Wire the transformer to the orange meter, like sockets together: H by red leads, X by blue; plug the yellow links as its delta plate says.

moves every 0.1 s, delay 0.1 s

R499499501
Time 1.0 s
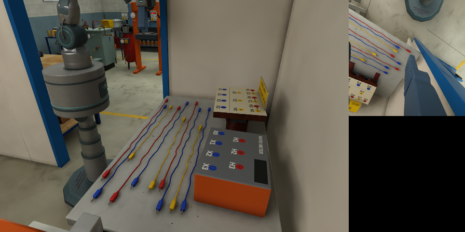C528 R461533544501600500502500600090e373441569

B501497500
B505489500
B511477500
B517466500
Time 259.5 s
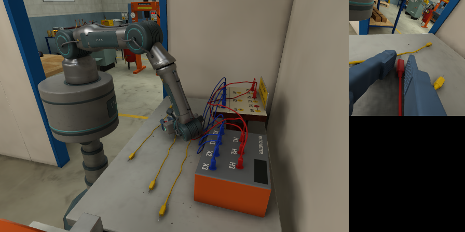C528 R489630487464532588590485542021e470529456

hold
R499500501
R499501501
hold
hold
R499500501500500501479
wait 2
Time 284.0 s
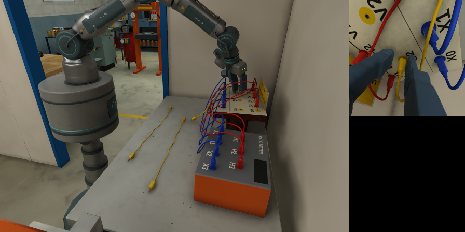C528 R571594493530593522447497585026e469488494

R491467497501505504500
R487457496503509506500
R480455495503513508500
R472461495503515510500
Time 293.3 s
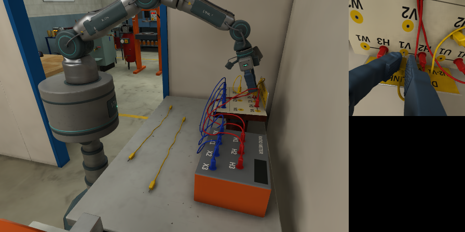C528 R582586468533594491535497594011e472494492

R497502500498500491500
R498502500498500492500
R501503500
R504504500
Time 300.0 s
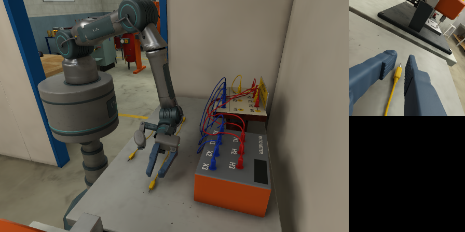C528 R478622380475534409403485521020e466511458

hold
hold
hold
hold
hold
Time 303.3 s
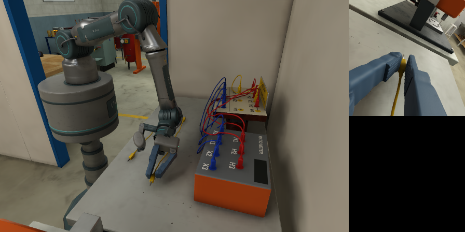C528 R479621381476535410403485520011e466512457

R514442521501505500500
R517443528503510498500
R519448532505516497500
R522454536508520495500
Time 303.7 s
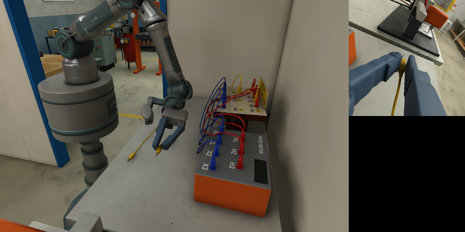C528 R484601388470537412405486527011e463493467

R524459539510521493500
R526463542513521491500
R528467544516520489500
R532472544518519486500
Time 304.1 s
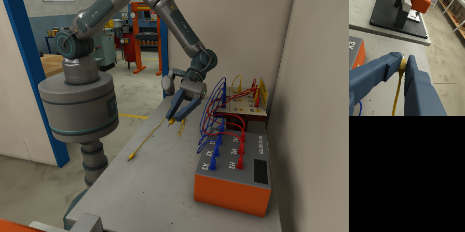C528 R495582406451555433416489553011e462484477

R535475544519518484500
R538478542521516482500
R540481541522514481500
R542484540522512479500
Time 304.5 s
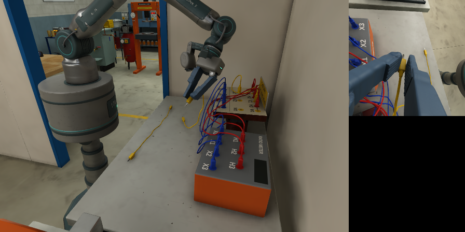C528 R511572423454581463428491569011e460480479

R544486540522510478500
R546486540522509476500
R548487540521507475500
R549487540520506474500
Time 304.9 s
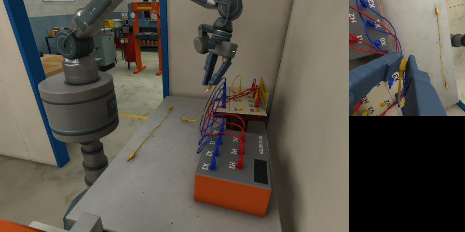C528 R529567439480598495434491575011e458479479

R550489541520505475500
R550493543519504476500
R550499542516503477500
R544513538511502483500
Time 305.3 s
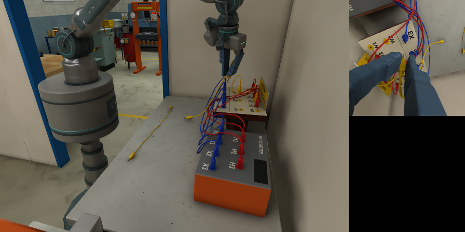C528 R550563455513597520436493576011e457477479

R536527532507501489500
R524539523
R513541513
R504536506
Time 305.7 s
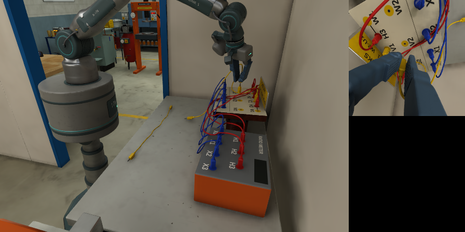C528 R564575467526592528436495576011e462482480

R501527503
R499517502
R499510502
hold
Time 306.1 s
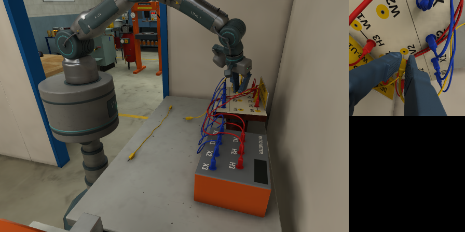C528 R565585467526592528436495576011e465488480

hold
hold
hold
hold
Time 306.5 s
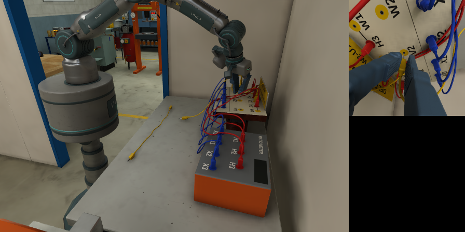C528 R565586468526592528436495576011e466488480

R499504502
R500508504
R502508506
R502505505
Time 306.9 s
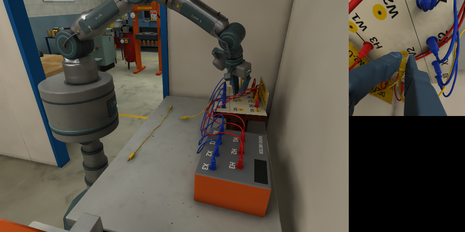C528 R565589468526592528436495576011e466489480

R501503503
R499504501
R499505501
R498506501
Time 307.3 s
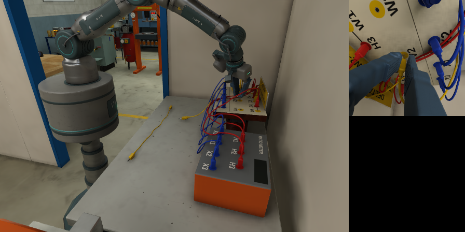C528 R566591469526592528436495576011e467491480

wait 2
R498501501
hold
R498502501
R498505501
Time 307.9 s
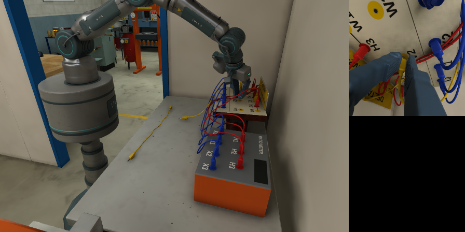C528 R566592469527592528436495576011e468491480

R499510501
R499512501
R498514501
R499513501
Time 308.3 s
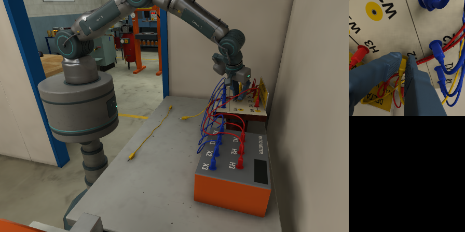C528 R566594469527592528436495576011e468493480

R498513501
hold
R498512501
R498507501
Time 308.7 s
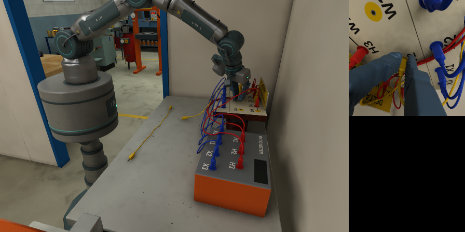C528 R566594469528592528436496576011e469493479

R498501501
R498498501
R498497501
R498496501
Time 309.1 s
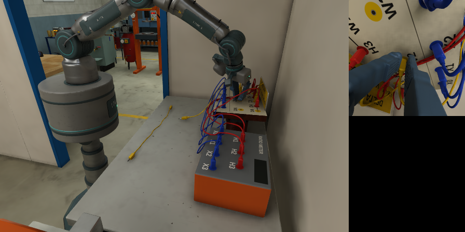C528 R566594469526592528436495576011e468493480

hold
hold
R498496501500500500515
hold
hold
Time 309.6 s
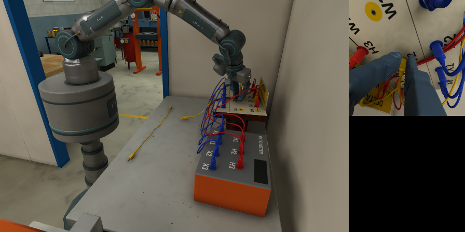C528 R566594469526592528436495577011e468492480

hold
hold
R499500501
hold
hold
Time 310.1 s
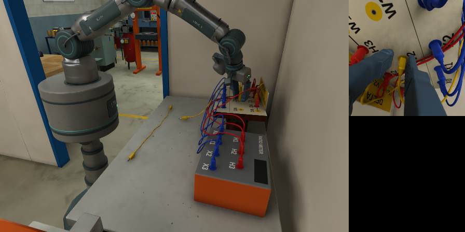C528 R566593469526592528436495576026e468492480

R498495501
R497487500
R495474498
R493463496
R490455494501503501500
